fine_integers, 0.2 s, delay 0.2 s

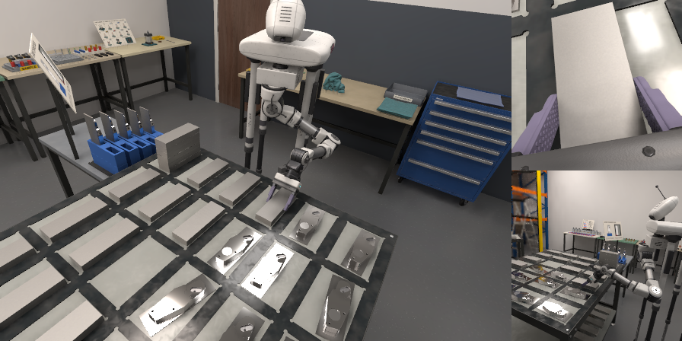R 701 175 20, 68 -18 -71, -26 -97 0, 75. Base. Camera 1590 329 820, -78 -23 -58, -32 94 6
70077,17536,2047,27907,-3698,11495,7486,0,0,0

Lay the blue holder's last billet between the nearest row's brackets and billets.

69881,17743,2086,27833,-3674,11593,8786,-3,-5,0
